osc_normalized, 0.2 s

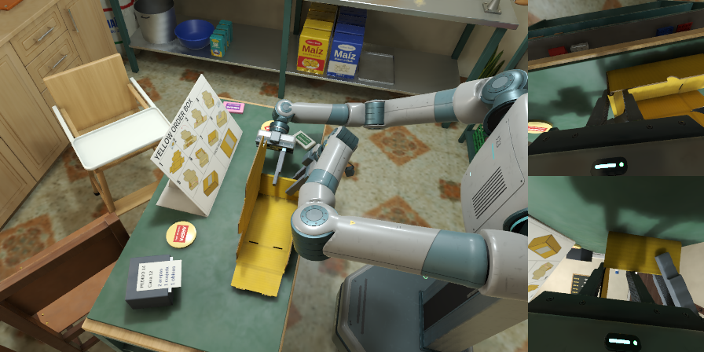R 667 -76 89, 0 95 -31, -100 0 0, 49. L 583 -91 57, 48 11 -87, -2 99 11, 30. Base. Camera 524 606 1004, 13 -60 -79, -97 -24 2

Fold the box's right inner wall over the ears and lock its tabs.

[0.005, 0.015, 0.049, 0.002, -0.003, 0.011, 0.23, -0.002, 0.002, 0.002, -0.125, -0.016, 0.003, 0.59, 0.000, 0.000, 0.000]
